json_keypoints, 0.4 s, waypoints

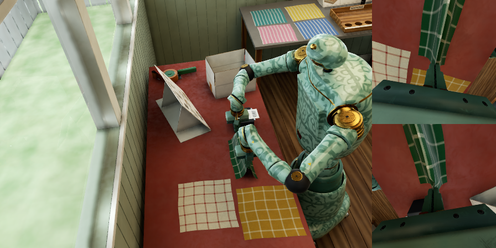R 456 -82 100, 0 0 -100, 100 0 0, 2. L 453 149 98, -1 -1 -100, -100 0 1, 2. Base. Camera 696 1115 1353, 1 -72 -70, -99 9 -11
{"right": {"points": [456.5, -82.6, 220.1, 445.2, -82.3, 100.1, 467.3, -82.4, 100.0]}, "left": {"points": [453.4, 150.3, 218.0, 441.7, 149.2, 98.1, 463.6, 149.2, 97.9]}, "base": [0.0, 0.0, 0.000]}

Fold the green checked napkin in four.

{"right": {"points": [486.1, -79.8, 249.5, 476.7, -80.0, 129.4, 496.7, -80.0, 129.5]}, "left": {"points": [484.0, 152.2, 247.0, 473.5, 152.0, 127.0, 493.5, 151.8, 127.0]}, "base": [0.0, 0.5, 0.000]}
